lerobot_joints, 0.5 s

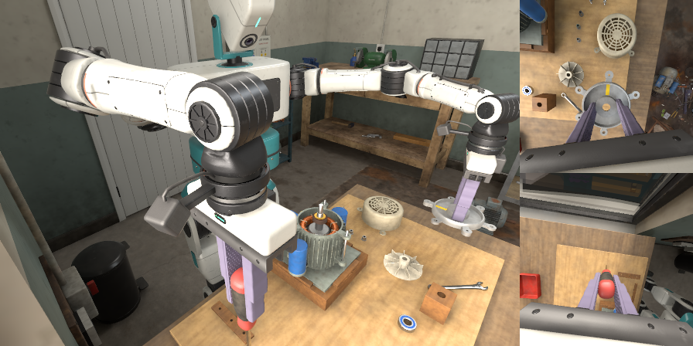R joints 120 31 -124 58 -60 90 99, 583 -299 260, 0 0 -100, -98 -18 0, 28. L joints 98 35 -101 56 99 -88 44, 601 317 150, 0 0 -100, -40 92 0, 47. Torso joints 388. Base. Camera 808 -420 597, -73 49 -49, 57 82 -2
{"right_j1.pos": 119.7, "right_j2.pos": 30.5, "right_j3.pos": -123.5, "right_j4.pos": 57.7, "right_j5.pos": -59.5, "right_j6.pos": 89.9, "right_j7.pos": 99.4, "right_grip.pos": 22, "left_j1.pos": 97.9, "left_j2.pos": 34.9, "left_j3.pos": -101.2, "left_j4.pos": 55.9, "left_j5.pos": 99.2, "left_j6.pos": -88.2, "left_j7.pos": 43.9, "left_grip.pos": 37, "t1.pos": 388.2, "forward.pos": 0.0, "left.pos": 0.0, "turn_left.pos": 0.0}

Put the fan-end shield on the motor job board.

{"right_j1.pos": 119.7, "right_j2.pos": 30.6, "right_j3.pos": -123.5, "right_j4.pos": 58.0, "right_j5.pos": -59.6, "right_j6.pos": 89.8, "right_j7.pos": 99.5, "right_grip.pos": 0, "left_j1.pos": 87.5, "left_j2.pos": 33.7, "left_j3.pos": -103.2, "left_j4.pos": 53.9, "left_j5.pos": 97.1, "left_j6.pos": -77.0, "left_j7.pos": 43.4, "left_grip.pos": 29, "t1.pos": 388.5, "forward.pos": 0.0, "left.pos": 0.0, "turn_left.pos": 0.0}
